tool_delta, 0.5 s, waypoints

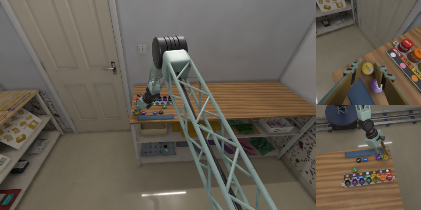R -190 835 960, -46 82 34, 59 0 80, 42. Camera 870, 0 62 78, 100 0 0

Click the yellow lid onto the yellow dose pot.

R554671464500501500490
